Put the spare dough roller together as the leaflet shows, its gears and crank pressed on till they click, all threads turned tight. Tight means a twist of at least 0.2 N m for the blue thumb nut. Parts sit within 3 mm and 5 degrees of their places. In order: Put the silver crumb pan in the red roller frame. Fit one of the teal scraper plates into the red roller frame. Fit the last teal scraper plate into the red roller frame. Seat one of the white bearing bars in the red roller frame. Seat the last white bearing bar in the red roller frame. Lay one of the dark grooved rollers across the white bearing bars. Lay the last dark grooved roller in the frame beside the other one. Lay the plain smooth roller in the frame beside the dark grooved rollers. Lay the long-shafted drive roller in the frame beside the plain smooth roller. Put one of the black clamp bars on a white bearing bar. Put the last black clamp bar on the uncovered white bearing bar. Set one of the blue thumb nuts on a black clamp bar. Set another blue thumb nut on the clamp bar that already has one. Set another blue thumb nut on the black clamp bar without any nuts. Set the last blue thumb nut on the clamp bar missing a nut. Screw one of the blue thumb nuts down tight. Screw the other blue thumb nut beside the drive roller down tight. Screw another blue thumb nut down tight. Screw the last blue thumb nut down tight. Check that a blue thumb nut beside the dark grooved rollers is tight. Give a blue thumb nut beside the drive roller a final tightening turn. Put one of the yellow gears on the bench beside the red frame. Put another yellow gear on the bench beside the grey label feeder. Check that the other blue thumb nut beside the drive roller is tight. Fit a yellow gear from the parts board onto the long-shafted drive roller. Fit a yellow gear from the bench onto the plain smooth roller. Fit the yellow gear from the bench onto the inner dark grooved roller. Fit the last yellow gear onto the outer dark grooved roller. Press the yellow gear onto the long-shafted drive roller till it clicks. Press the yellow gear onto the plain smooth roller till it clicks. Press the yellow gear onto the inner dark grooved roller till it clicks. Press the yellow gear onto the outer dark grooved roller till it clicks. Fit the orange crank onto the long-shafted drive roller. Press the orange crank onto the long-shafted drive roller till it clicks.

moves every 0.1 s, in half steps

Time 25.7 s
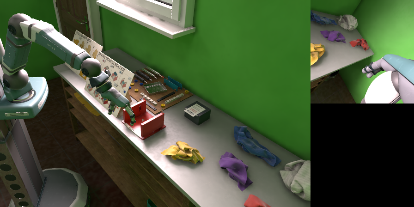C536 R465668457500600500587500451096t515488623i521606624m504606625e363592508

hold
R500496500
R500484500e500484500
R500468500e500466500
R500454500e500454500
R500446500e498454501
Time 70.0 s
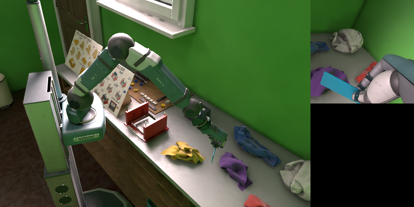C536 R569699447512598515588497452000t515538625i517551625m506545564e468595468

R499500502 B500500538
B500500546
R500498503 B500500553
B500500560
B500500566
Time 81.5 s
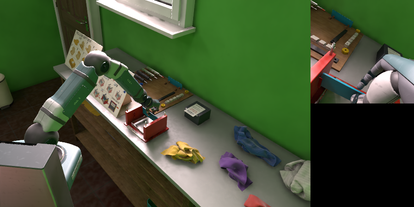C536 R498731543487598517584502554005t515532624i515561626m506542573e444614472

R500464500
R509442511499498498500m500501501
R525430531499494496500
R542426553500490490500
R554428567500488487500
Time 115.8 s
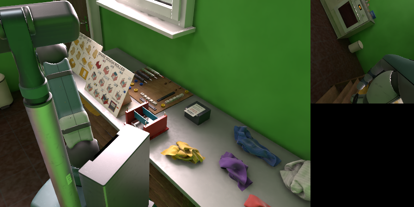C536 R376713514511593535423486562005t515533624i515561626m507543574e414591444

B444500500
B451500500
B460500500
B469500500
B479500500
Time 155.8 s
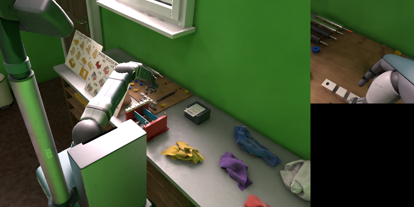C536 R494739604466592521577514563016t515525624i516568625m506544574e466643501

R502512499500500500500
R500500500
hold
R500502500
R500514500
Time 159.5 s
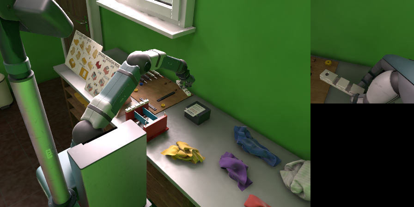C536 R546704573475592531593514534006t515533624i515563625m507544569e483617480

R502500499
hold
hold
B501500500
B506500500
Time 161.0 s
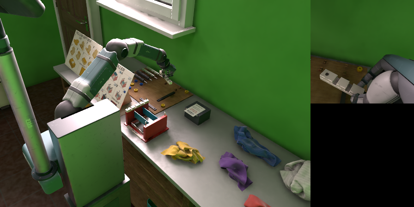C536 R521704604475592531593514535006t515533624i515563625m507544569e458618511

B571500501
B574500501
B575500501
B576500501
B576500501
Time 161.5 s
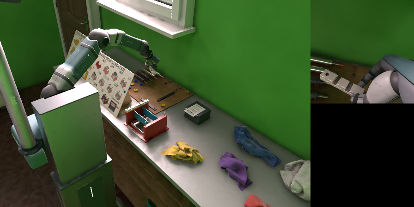C536 R494704636475592531593514535006t515533624i515563625m507544569e434618540

B576500501
B575500501
B574500501
B571500501
B568500501
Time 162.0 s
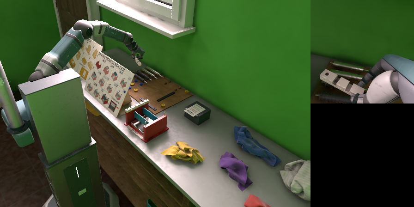C536 R469704666475592531593514535006t515533624i515563625m507544569e409618570

B564500501
B559500501
B554500501
B549500501
B543500500
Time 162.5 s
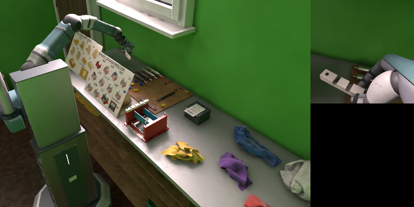C536 R450704688475592531592514536006t515533624i515563625m507544569e390618593

B537500500
B530500500
B523500500
B515500500
B508500500
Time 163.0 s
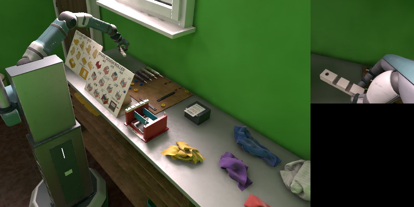C536 R442704698475592531592514536006t515533624i515563625m507544569e381618604

B502500497
B500500488
B499500474
R502500499 B500500461
B500500450
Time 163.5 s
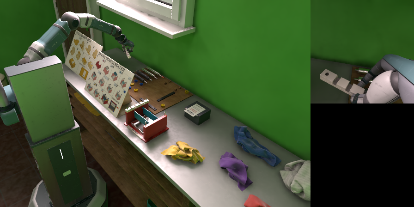C536 R455704690477592533595514528006t515533624i515563625m507544569e385618602

R501500497 B500500440
B500500431
R502498499 B500500425
R502498499 B500500421
B500500419
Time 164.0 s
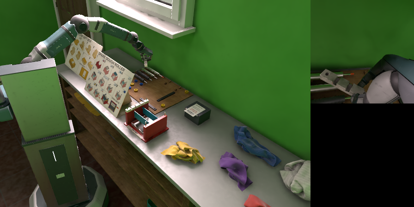C536 R491704656486592537599514503006t515533624i515563625m507544569e400618591

B500500419
B500500421
B500500425
B500500431
B500500439
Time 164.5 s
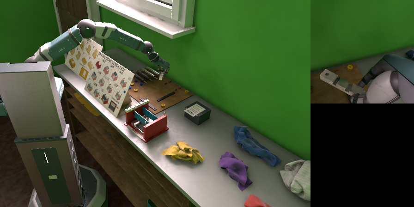C536 R516704617496592539597514478006t515533624i515563625m507544569e413618574

B500500449
R499500502 B500500461
B500500473
R499500502 B500500486
R499500502 B505500496
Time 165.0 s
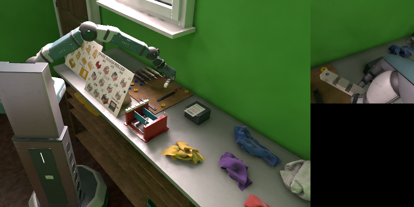C536 R525704595501592540593514466006t515533624i515563625m507544569e417618565

B517500500
B528500501
B531500501
B521500501
hold
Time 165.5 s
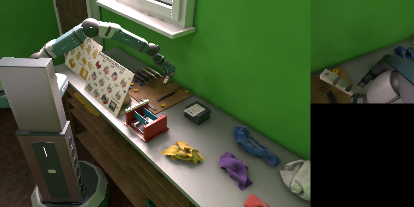C536 R525705608501592539593514466006t515533624i515563625m507544569e417618576

hold
hold
hold
hold
hold
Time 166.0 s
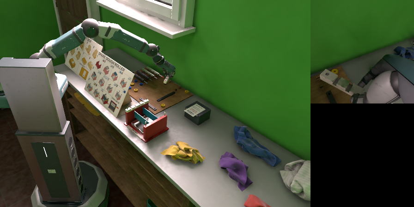C536 R525704607501592540593514466006t515533624i515563625m507544569e417618576

R499500493
R499502474500504500500
R498506446500510500500
R496508410500514500500
R490510387500518500500
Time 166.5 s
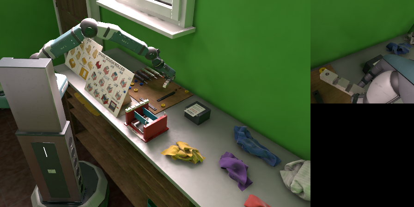C536 R525706593504592540590514460006t515533624i515563625m507544569e417616572

R486512378500520500500
R483512376500522500500
R477514374500522500500
R472514374501522498500
R467514376500522500500
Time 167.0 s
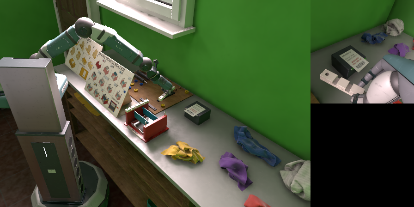C536 R519709562512591539581514443006t515533624i515563625m507544569e414611560

R464512376500520500500
R459514378500520500500
R453514379500522500500
R450514385500522500500
R451512392500520500500
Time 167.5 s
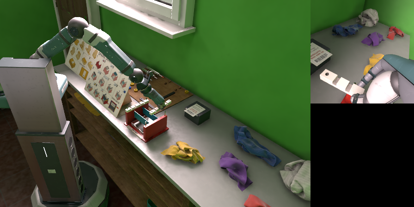C536 R510712535519591537570514430006t515533624i515563625m507544569e410607548

R458510412500516500500
R466508435500512500500
R478506465
R492502486500502500500
hold
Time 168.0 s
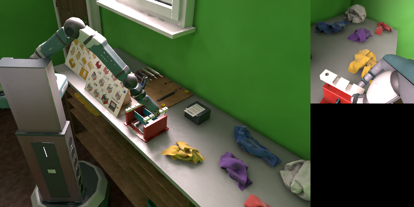C536 R503714521523591535564514424006t515533624i515563625m507544569e407606542

hold
R498502499498500499500
R500506500499500497500
R500514500499500497500
R499520502
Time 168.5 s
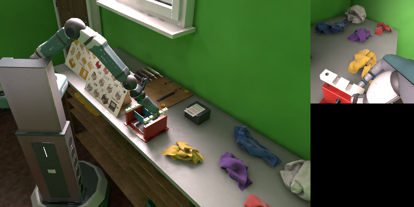C536 R503716521524591535564512424006t515533624i515563625m507544569e407606542

R500522500
R500522500
R500522500
R500522500
R500518500
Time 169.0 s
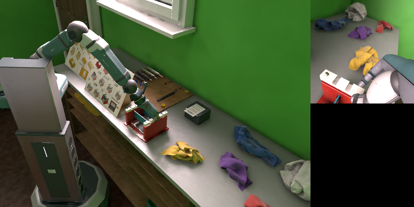C536 R503722521524591535564512424006t515533624i515562625m507544569e410609541

R500516500
R500512500
hold
hold
hold
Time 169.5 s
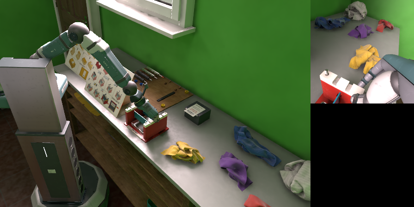C536 R503724521524591535564512424006t515533624i515563625m507544569e411611541

Rt500502500i501498500
Rt500499500i500499500
Rt500498500i500502500
Rt500496500i500504500
Rt500496500i500505500
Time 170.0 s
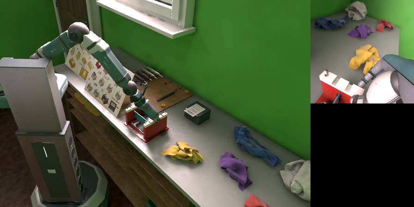C536 R503724521524591535564512424010t515530625i516565625m507544568e411611541

Rt500496500i500502500m500500501
Rm500500502
Ri499500500
Rm500500502
Rm500500502
Rm500500502
Rm500500502
Rm500500502
R500486500t500496500i500504500m499500502
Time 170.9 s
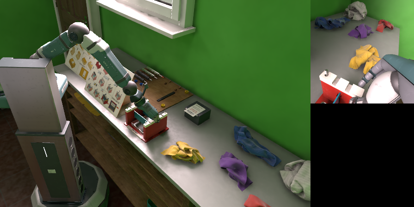C536 R503724521524591535564512424014t515527625i515567625m507543572e411611541

R500462500
R501442514500498500500
R502434540500492500500
R507442573497484501500
R511460603497478501500
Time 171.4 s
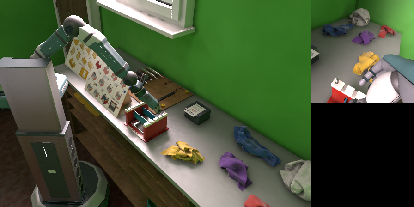C536 R504711528522591535568511427020t515523625i515571626m506543574e406603546

R508478624497474501500
R504486631497474501500
R497488631497472501500
R493488631497472501500
R490490632497472501500
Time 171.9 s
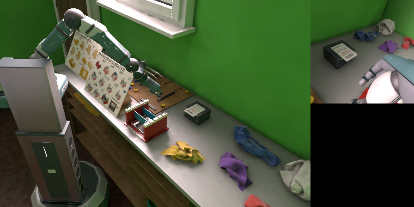C536 R503707560513592536583510445020t515523625i515571626m506543574e404600558

R487492633496470500500
R484496634496468500500
R483500633494466499500
R483504633491464500500
R482508634491462500500
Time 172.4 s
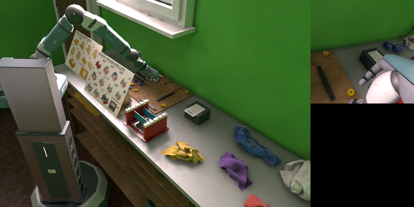C536 R499706592503594533595507471020t515523625i515571626m506543574e403599570

R480514633489460499500
R478518632489460496500
R476522631489458496500
R476522631487458495500
R470524630487458495500
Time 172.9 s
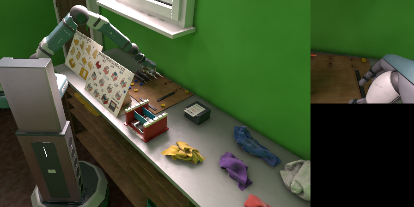C536 R494711625495597522600503507020t515523625i515571626m506543574e404604584

R464524629488458493500
R459524626488458493500
R455526624488458493500
R451532619488460493500
R447540615491460492500
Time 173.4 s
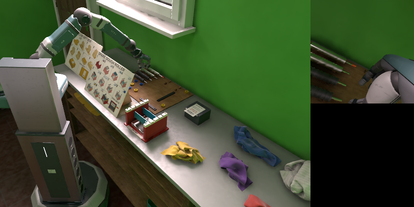C536 R485717653495599509592501540020t515523625i515571626m506543574e404611598

R447556603491464492500
R451574587492470493500
R466580561496480495500
R481574533499490497500
R493550512501496498500
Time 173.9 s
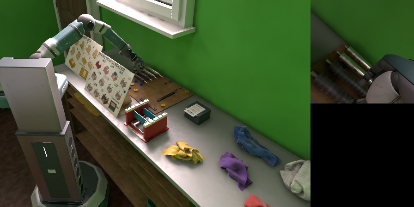C536 R474735674499600501578500562020t515523625i515571626m506543574e404624611

R495524504
hold
R498500499500500500500
hold
R500510500
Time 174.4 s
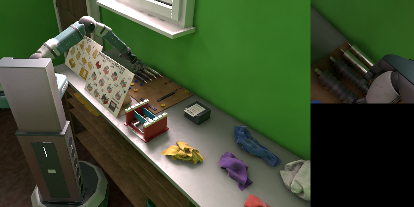C536 R474739675499600501578500563020t515523625i515571626m506543574e405626611

R499526502
R497540501
R500542500
R500532500
R500514500
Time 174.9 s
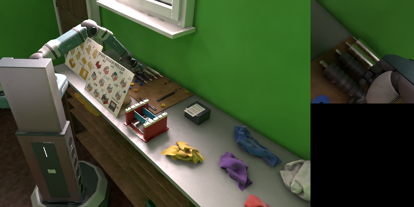C536 R474747675499600501578500563020t515523625i515571626m506543574e407632613

hold
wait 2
Rt500507500i500494500
hold
Rt500507500i500494500
Rt501500500
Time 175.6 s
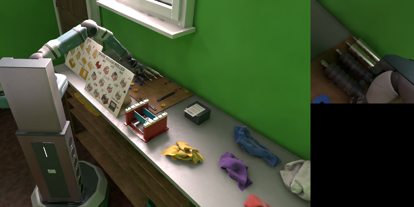C536 R474747675499600501578500563013t515528625i515567626m506543574e407632613

Rt501505499i501495499
Rt501509497i501490497m500500497
R500496500t501513496i502488496
R500474500m500500497
R501444498t501513497m500500497
R506412490497500501500i501488497m500500497
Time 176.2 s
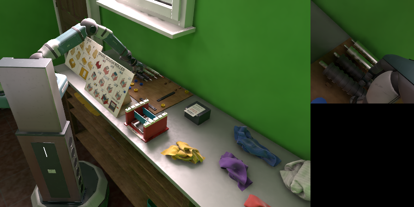C536 R474742675499600501578500563011t515528624i516565625m506544570e406628612

R515394474497504501500m500500497
R530398446497508501500
R543418419497512501500m500500497
R553440399495514502500
R554454388495516502500m500500497
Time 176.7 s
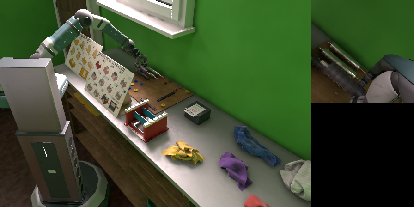C536 R482720659499600499582502557011t515529624i515565625m506544566e404613601

R551464382495518502500
R546470377494518503500m500501498
R543472375494518503500
R538472372495518502500
R532472371495516502500
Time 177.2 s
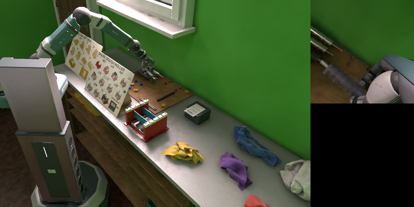C536 R493713629496600495590506543012t515529624i515565625m506545563e405606587

R525470370494516503500
R519476368492514507500
R517478367491512508500
R511484366487506511500
R506488368485502514500
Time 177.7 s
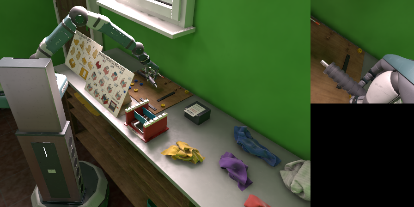C536 R497707599490599490594513532012t515529624i515565625m506545563e405602574

R497496367483496518500
R491500369483492522500
R485506368483486527500
R480510369485480531500
R473514372489478533500
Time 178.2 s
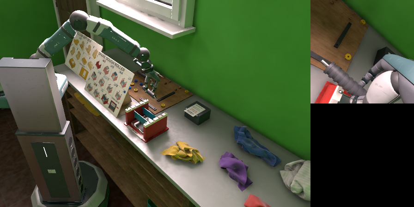C536 R494707562471592473585538536011t515529624i515565626m506545563e409605562

R467516376492478535500
R460522379495476534500
R460528388498478531500t499512497
R467536420501484523500
R479540451503490515500
